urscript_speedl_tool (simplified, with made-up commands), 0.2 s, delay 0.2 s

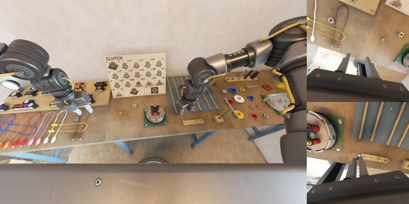R 173 527 308, 0 100 0, 86 0 51, 9. L -345 446 262, 0 100 0, 98 0 22, 43. Base. Head 0 54. Camera 639, 0 81 58, 100 0 0

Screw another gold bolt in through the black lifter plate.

right: speedl(in_tool([0.155, -0.056, -0.043, 0.00, -0.01, -2.00]), a=5)
right: rq_move(255)
left: speedl(in_tool([0.000, 0.000, 0.000, 0.00, 0.00, 0.00]), a=5)
left: rq_move(156)
set_base([0.000, 0.000, 0.00])
set_head([0.00, 0.00])
